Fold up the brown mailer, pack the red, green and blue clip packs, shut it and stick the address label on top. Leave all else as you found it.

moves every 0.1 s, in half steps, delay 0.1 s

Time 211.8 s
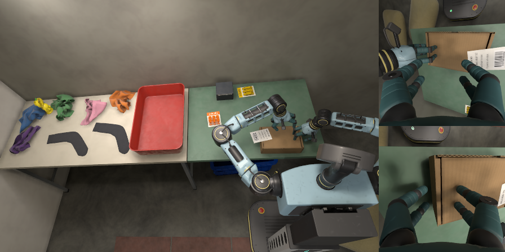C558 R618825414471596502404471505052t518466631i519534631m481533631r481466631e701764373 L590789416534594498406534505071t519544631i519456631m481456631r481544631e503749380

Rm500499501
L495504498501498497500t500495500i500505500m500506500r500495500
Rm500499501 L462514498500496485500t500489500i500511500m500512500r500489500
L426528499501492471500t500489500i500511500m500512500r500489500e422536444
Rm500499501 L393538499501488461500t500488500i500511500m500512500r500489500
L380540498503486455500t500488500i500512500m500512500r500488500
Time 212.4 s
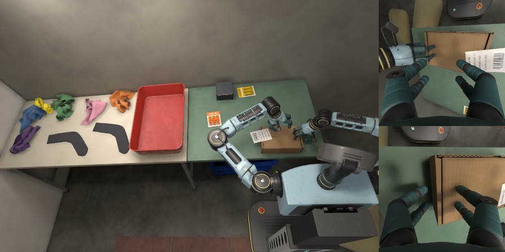C558 R619825414471596502404471505052t518466631i519534631m481534631r481466631e701764372 L582792416545589500411545502049t519532631i519467631m481468631r481534631e492753372

L377542497502486454500t500487500i500512500m500512500r500488500
Rm500500501 L378542499502488454500t500494500i500512500m500510500r500488500
L378544499501488456500t500495500i500506500m500505500r500494500
Rm500501501 L379546501501486456500t500498499i500502499r500498499
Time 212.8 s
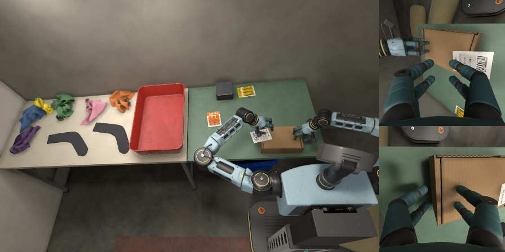C558 R618825414471596502404471505052t518466631i519534631m481533631r481466631e701764372 L560799416569573505427569496024t519520631i519480632m481480631r481521632e477760351

L387552499501486456500t500493498i500508498m500508498r500492498
L400562499503488455500t500499500i500501500m500501500r500499500
L421578498505488455500t500496499i500507498m500506498r500493498
Rm500502501 L443596498506488456500t500502501i500499501m500498501r500501501
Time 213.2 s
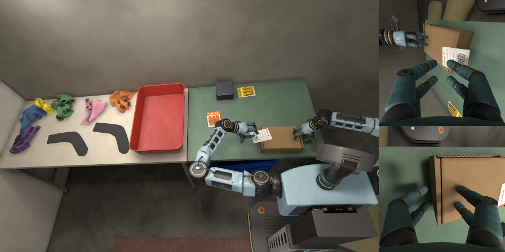C558 R618825414471596502404471505052t518466631i519534631m481533631r481466631e701764372 L547807416582556510445583493017t519516631i519484631m481484630r481517630e473762338

L464608496508488458500
L479610496508488462500i500497501
L489582494506492474500m500499500r500501500
Rm500503500
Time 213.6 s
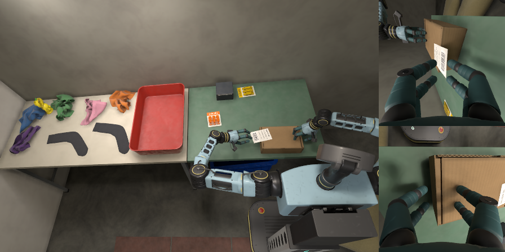C558 R618825414471596502404471505052t518466631i519534631m481533631r481466631e701764372 L542822416592536517465593493019t519518631i519482631m481482631r481518631e473767338

L500518496
hold
Rm500503501 L501502497
hold
L508500499
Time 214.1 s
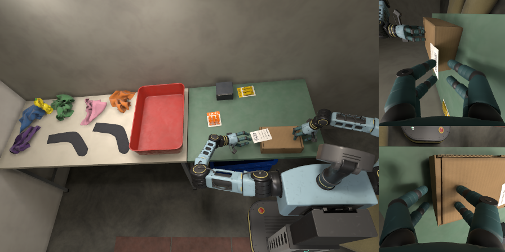C558 R618825414472596502404471505052t518466631i519534631m481534631r481466631e701764373 L542825416592534518467594493020t519518631i519482631m481482631r481518631e474768339

L522502502
L536502504
L544502508
Rm500503501 L539502505
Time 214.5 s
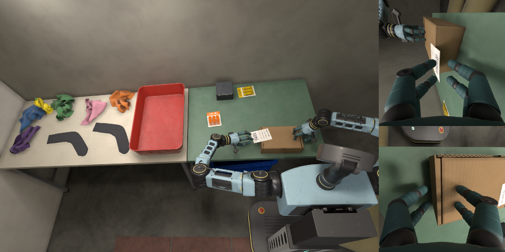C558 R618825414472596502404471505052t518466631i519534631m481534631r481466631e701764373 L546825417592534518467594494020t519518631i519482631m481482631r481518631e474769340

L525502503
Rm500504501
hold
L501502497
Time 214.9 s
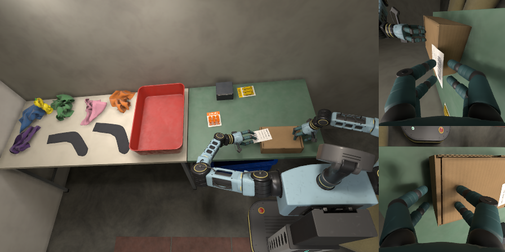C558 R618825414472596502404471505052t518466631i519534631m481534631r481466631e701764373 L550825418592534518466594494020t519518631i519482631m481482631r481518631e475770341

hold
Rm500504502
hold
Lt500494500i500505500m500505500r500495500
Rm500503501
Lt500494500i500505500
Lt500494500i500505500m500505500r500495500
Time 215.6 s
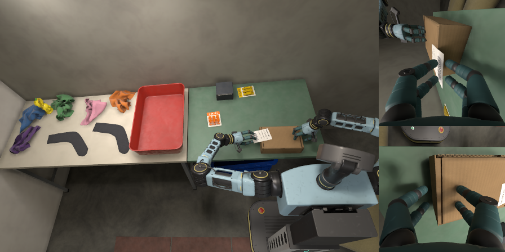C558 R619825414471596502404471505052t518466631i519534631m481535632r481466631e701764372 L550825418592534518466594493010t519512631i519486631m481487631r481513631e475770341

Lt500494500i500505500m500505500r500495500
Lt500494500i500505500m500505500r500495500
Rm500502500 Li500505500m500505500r500495500
Li500506500m500505500r500495500
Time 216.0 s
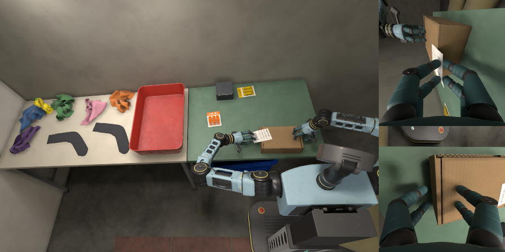C558 R619825414471596502404471505052t518466631i519534631m481535632r481466631e701764372 L550825418592534518466594494000t519506632i519491632m481492631r481508631e475770341

Lt500497498i500504498m500502499r500498499
Lt500493497i500508496m500507497r500493497
Li500508495m500508496r500493496
Li500508496
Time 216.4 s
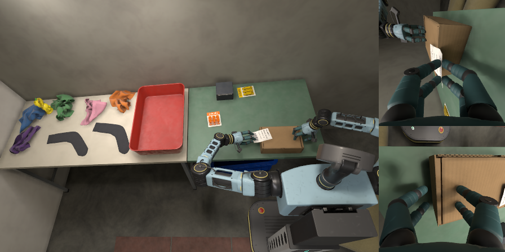C558 R618825414471596502404471505052t518466631i519534631m481535631r481466631e701764373 L550825418592534518466594493000t519504631i519492631m481493631r481506630e475770341

Li500509496
Lt500496498
hold
Lm500506497
Rm500501500
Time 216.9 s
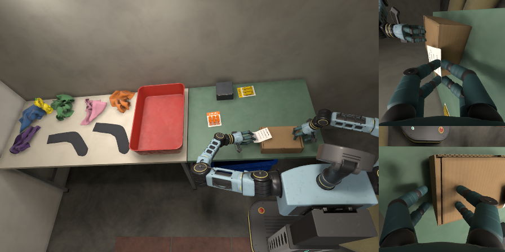C558 R618825414472596502404471505052t518466631i519534631m481535631r481466631e701764373 L550825418592534518466594493000t519504631i519492631m481493630r481506630e475770341

hold
hold
L506482498
Rm500501501 L513464499
L520448500
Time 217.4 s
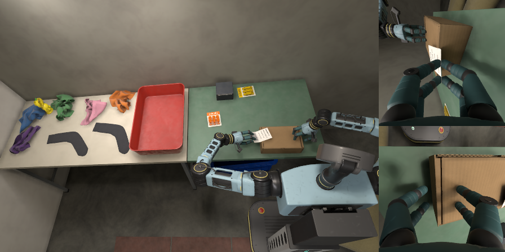C558 R618825414472596502404472505052t518466631i519534631m481535631r481466631e701764373 L551821418592534518466594493000t519504631i519492631m481493630r481506630e474769341

L527444502
L535444505
L542444506
L549444508500504500500
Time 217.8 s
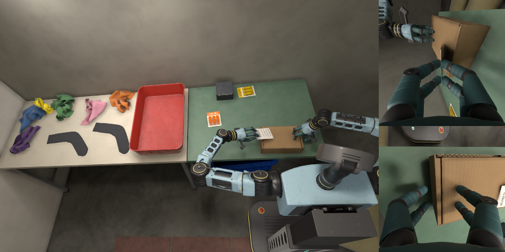C558 R618825414472596502404472505052t518466631i519534631m481535631r481466631e701764373 L555813419592534518466594493000t519504631i519492631m481493630r481506630e474767341

L553442508501506502500
Rm500500501 L555440507500510504500
L557442507500514504500
L564456497499520507500
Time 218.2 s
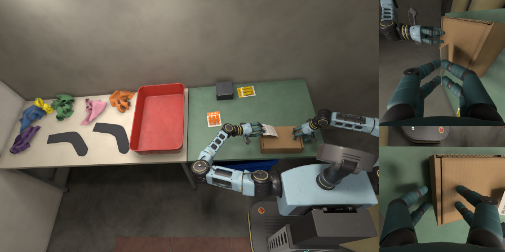C558 R618825414472596502404471505052t518466631i519534631m481534631r481466631e701764373 L564804420592536513464593495000t519504631i519492631m481493630r481506630e475767345

L569476489499524509500
L572500476501526513500
L566518472501526513500
Rm500500501 L548520476499520509500
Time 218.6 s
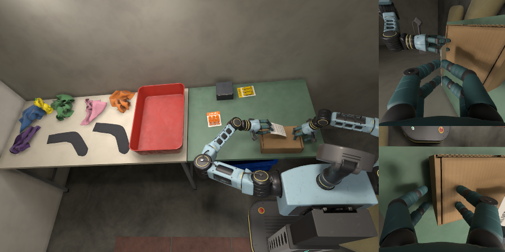C558 R618825414472596502404471505052t518466631i519534631m481534631r481466631e701764373 L575802418591542501458591500000t519504631i519492631m481493630r481506630e479769353

hold
L510508492
hold
hold
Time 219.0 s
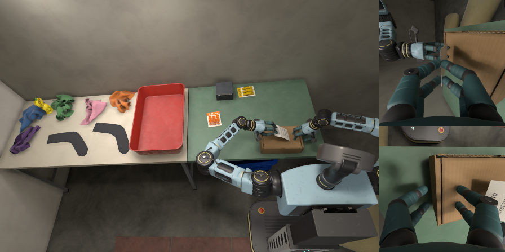C558 R618825414471596502404471505052t518466631i519534631m481534631r481466631e701764373 L578804416590543496457590502000t519504631i519492631m481493630r481506630e481770355

hold
L499524498502500504500
L499546498501500508500
L495562498501500517500
L490562498502500525500
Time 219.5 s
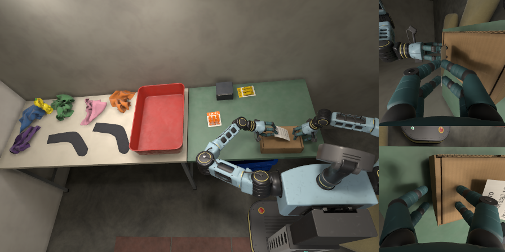C558 R618825414471596502404471505052t518466631i519534631m481534631r481466631e701764373 L578807416589545496455589502000t519504631i519492631m481493630r481506630e481771356

L486560497501500534500
L486554497503500538500
L488538498502500530500
hold
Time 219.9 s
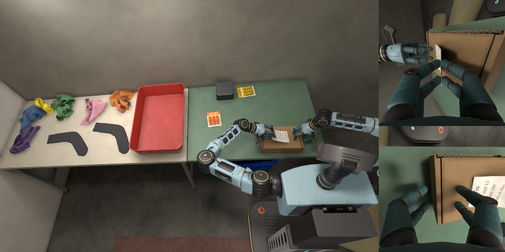C558 R618825414471596502404471505052t518466631i519534631m481534631r481466631e701764373 L576817416580560496440580503000t519504631i519492631m481493630r481506630e482770358

hold
Rm500499500 L498504496
hold
hold
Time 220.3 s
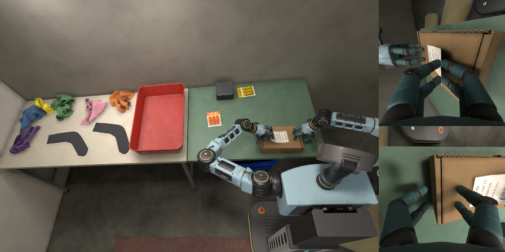C558 R618825414471596502404471505052t518466631i519534631m481534631r481466631e701764373 L575819416577564496436577503000t519504631i519492631m481493630r481506630e483770358

R501508497 L501504497500498504500t500498499i500505498m500503498r500498499
R501508497498498496500m500499501 L504506498500500511500t499500500i500499500m500501500r500501500
L507506497501500523500t500502500i500498500m500498500r500502500e526484541
L512502497502500536500t500504500i500496500m500496500r500504500
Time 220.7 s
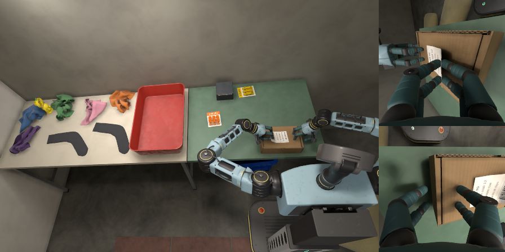C558 R618825414472596502404472505052t518466631i519534631m481535631r481466631e701764373 L576819416575566496434575503000t518505631i519491631m481493631r481507630e483769360

R501510497497498499500 L512500497501500545500t500513500i500490500m500489500r500511500
L514498496503500549500t500527499i500479500m500478500r500526500
L513498499504500550500t500527498i500483499r500529499
L514498498504500550500t500522497i500489499r500525498
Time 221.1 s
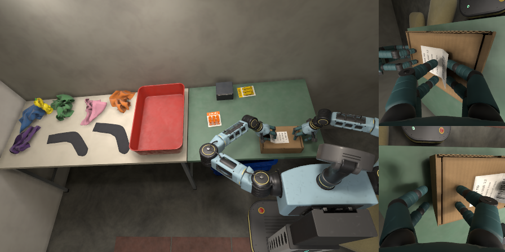C558 R619825414471596502404471504052t518466631i519534631m481535631r481466631e701764372 L577820416558582497418558504030t518524631i519477632m481478631r481524631e488763367

R499508498 L512502497502500551500t500514498m500495500r500518498
Rm500493500 L512504497502500551500t500506500i500502500m500501500r500507501
Rm500491500 L510506498502498551500t500490501i500513498m500513498r500487500
Rm500490499e485504511 L510506498502498551500t500477498i500526492m500526492r500470495e585468562
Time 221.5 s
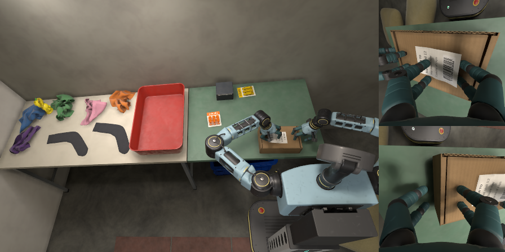C558 R618826414471596501404471504053t518466631i519535631m481540632r481466631e701764373 L579820416533594498406533504051t518539629i519472631m481472631r481537629e496759376

Rm500490499 L512508497503500549500t500470493i500534484m500535484r500458485
Rm500489499 L512508497502500547500t500502502i500487502m500488502r500505502
Rm500488499 L512512497503500544500i500476507m500476507
L509514496502500540500i500471508m500472508r500524507
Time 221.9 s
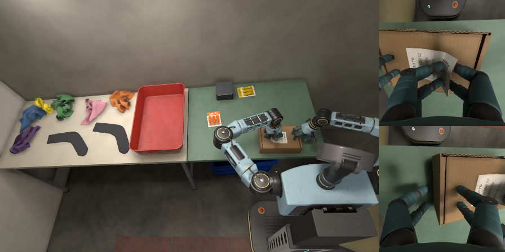C558 R618826414471596501404471504052t518466631i519535631m481539631r481466631e700764373 L580821416507600499400507504017t518521629i519488627m481487627r481515627e508754383

Rm500487499 L507514497502500530500i500487502m500487502r500511502
Ri500499501m500486499 L505514496501500519500i500496500m500496500r500503500
Rm500486499
Rm500485498 L498512496m500498501
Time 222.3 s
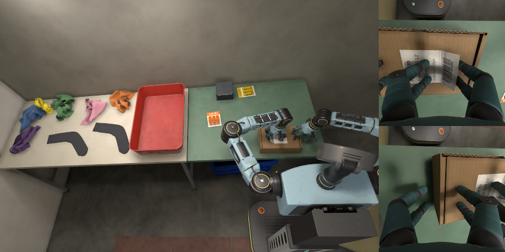C558 R618826414471596501404471504052t518466631i519534631m481537631r481466631e700764373 L581822416491600501400491504044t518530631i519470631m481472630r481531631e515753386

hold
Li500500501m500497502
Rm500487499 Lm500496502
Ri500500499m500487499
Lt500519500r500515500
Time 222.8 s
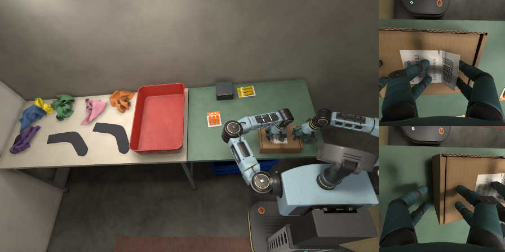C558 R618826414471596501404471504052t518466631i519534631m481534631r481466631e700764373 L581822416491600502401491504044t518530631i519470631m481472630r481530631e515753386

Rm500487499 Lt500519502r500513501
Lt500516501r500511501
Lt500512501r500507501
Lt500512500r500506501
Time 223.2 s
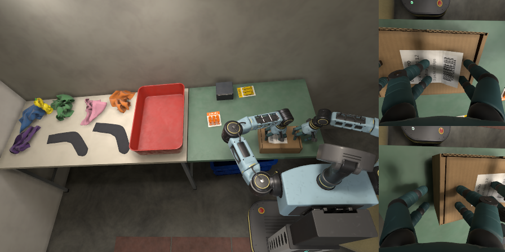C558 R618825414471596502404471504052t518466631i519534631m481534631r481466631e701764373 L581822416491600502401491504065t518551633i519470631m481472630r481543632e515753386

Lt500512499r500506501
Lt500510498r500506500
Lr500506500
hold
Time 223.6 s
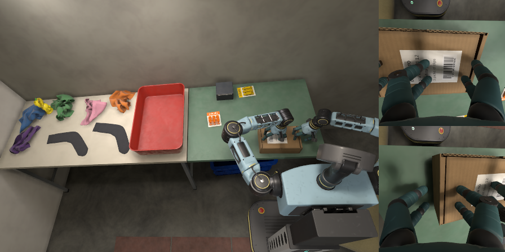C558 R618825414471596502404471504052t518466631i519534631m481534631r481466631e701764373 L581822416491600502401491504079t518565631i519470631m481472631r481551633e515753386

hold
hold
R503514497499502509500m500487500 L509512496
R503518497499504524500 L520512496497502503500
R503522497499504535500 L530512494
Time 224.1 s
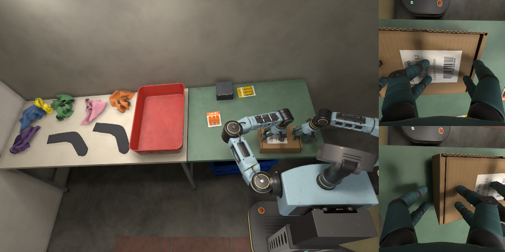C558 R618826414468595502405468504052t518466631i519534631m481533631r481466631e702765371 L581822416491600501401491504079t518566631i519471631m481473630r481553633e516753387

R505524496500504537500 L536512494498504501500
R505520496501504528500 L536512494498504501500
R503516497m500489499 L533510495
L509510496r500505500
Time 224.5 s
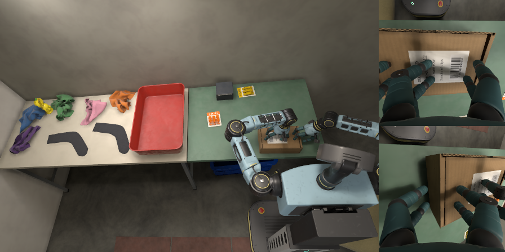C558 R618827414451587504413450505052t518466631i519534631m481533632r481466631e708769365 L586822415490599501401490505074t518566631i519475630m481479630r481553633e521753388

Rm500490498 L480510498
L456510499r500505500e473504492
L442512501i500498501m500494502r500505500e465502489
L435514501i500499500m500497501r500505499e462500486
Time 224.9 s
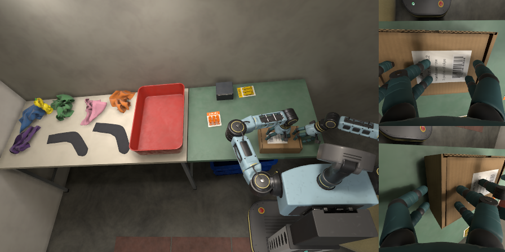C558 R618828414449586504414449505052t518466631i519534631m481534631r481466631e708769365 L584822416491600502401491506079t518566631i519470631m481468631r481558633e517753387

Re485500517 L434514502r500506499
L432514503r500505499
L432514503r500504499
L429514501
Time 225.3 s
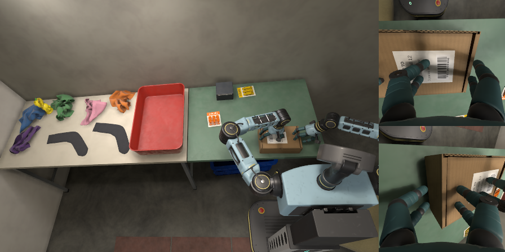C558 R618828414449586504414449505052t518466631i519534631m481534631r481466631e708768365 L574822416492600502401492507080t518566631i519470631m481451631r481565631e509752383

Ri500500501 L435514499
Rm500490499 L452514498
hold
L484514498i500502500m500513501
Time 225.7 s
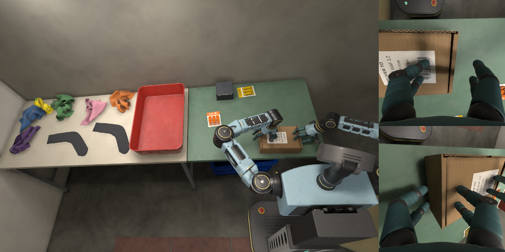C558 R618828414449586504414449505052t518466631i519534631m481534631r481466631e708768365 L567822417492600502401492507081t518566631i519469631m481454631r481566631e503752380

L488514498
Ri500499500 Lm500513501
Li500500501m500515501
L503514497m500515501
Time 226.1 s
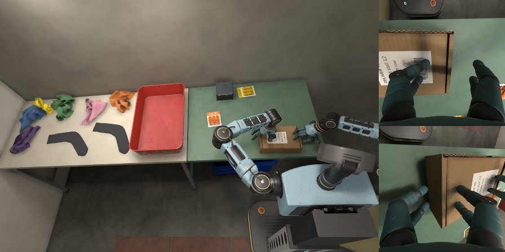C558 R618828414449586504414449505052t518466631i519535631m481534631r481466631e708768365 L566822417492600502401492507079t518566631i519470631m481453631r481566631e503752380

Ri500499499 L520514496
L539514495i500499500
L552514494m500509501
Rm500491499 L560514492i500500499m500498501
